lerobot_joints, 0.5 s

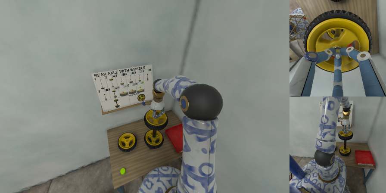R joints -2 23 9 99 -4 59 43, 510 71 1006, -1 0 -100, 86 -51 0, 12, tips 0 -13 147, 12 7 146, -12 7 147. Torso joints 537. Base. Camera 26 152 1572, 78 0 -63, 0 -100 0
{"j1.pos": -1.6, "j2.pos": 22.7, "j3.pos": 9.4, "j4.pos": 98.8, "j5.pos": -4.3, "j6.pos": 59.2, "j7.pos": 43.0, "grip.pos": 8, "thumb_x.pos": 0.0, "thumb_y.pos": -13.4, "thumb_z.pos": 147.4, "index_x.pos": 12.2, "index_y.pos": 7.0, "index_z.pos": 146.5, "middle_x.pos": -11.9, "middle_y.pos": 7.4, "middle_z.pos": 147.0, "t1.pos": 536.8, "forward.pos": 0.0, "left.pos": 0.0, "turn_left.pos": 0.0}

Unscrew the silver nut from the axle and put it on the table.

{"j1.pos": 7.4, "j2.pos": 23.7, "j3.pos": 20.6, "j4.pos": 98.6, "j5.pos": -9.2, "j6.pos": 60.0, "j7.pos": -14.3, "grip.pos": 0, "thumb_x.pos": 0.0, "thumb_y.pos": -0.4, "thumb_z.pos": 141.4, "index_x.pos": 0.0, "index_y.pos": -0.6, "index_z.pos": 139.4, "middle_x.pos": 2.7, "middle_y.pos": -2.4, "middle_z.pos": 138.1, "t1.pos": 536.9, "forward.pos": 0.3, "left.pos": -0.2, "turn_left.pos": 0.0}
